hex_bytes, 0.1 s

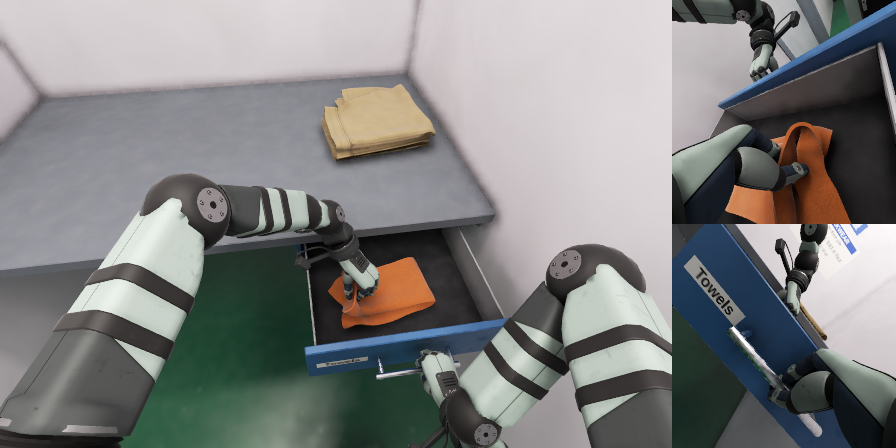R 165 662 206, -6 91 41, -14 -42 90, 0, tips 13 34 105, 17 42 105, 5 39 101, -11 41 102. L 44 644 357, -7 100 -1, -85 -5 53, 1, tips 24 -29 105, 16 -45 106, 4 -40 104, -11 -46 102. Base. Head 6 49. Camera 1374, 0 75 66, 100 0 0

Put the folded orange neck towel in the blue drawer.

800800800800800800FFF8008008008008008008008008008008008008098088028008008007447F78437F97FC7CB7EE8037C37F68037E37FC800800800800800
